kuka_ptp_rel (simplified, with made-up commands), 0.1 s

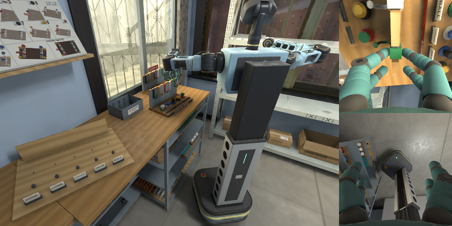R joints 122 84 -110 132 -80 96 1, 347 -301 271, 0 0 -100, -68 -73 0, 112, tips 19 -66 131, 19 66 131, -19 66 131, -19 -66 131. L joints 74 50 -73 74 -101 92 67, 556 341 174, 0 0 -100, 70 71 0, 18, tips 19 17 131, 19 -16 133, -19 -23 131, -19 23 131. Torso joints 824. Base. Camera -847 567 676, 85 -11 -52, -12 -99 0

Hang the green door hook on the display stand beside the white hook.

L: PTP_REL {A1 1.48, A2 -0.12, A3 0.47, A4 0.03, A5 0.44, A6 1.91, A7 -0.35}
L: GRIP(23.3)
L: SET_thumb({thumb_x 0.0, thumb_y 1.0, thumb_z 0.1})
L: SET_middle({middle_x 0.0, middle_y 2.0, middle_z 0.0})
L: SET_ring({ring_x 0.0, ring_y -2.0, ring_z 0.0})
